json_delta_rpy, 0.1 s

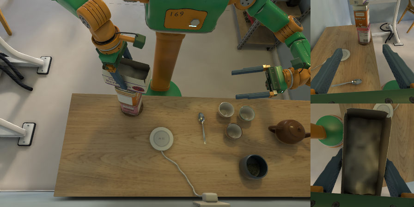R 332 -182 280, 8 25 -96, 96 -27 1, 64. L 330 185 248, 1 -95 -30, -100 -1 1, 80. Camera 642 -131 819, -38 6 -92, 0 100 7

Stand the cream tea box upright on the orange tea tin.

{"right": {"position": {"x": 0.3, "y": -0.1, "z": -2.0}, "grip": 0.73}}
